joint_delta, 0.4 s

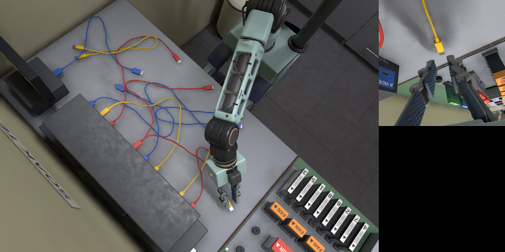R joints -8 39 19 73 21 49 -63, 636 347 884, 18 55 -82, -95 31 -1, 23. Torso joints 163. Base. Camera 851 229 1786, -31 -15 -94, -69 71 12

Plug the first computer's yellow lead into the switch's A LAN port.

R497513491539522452470500 B500500500
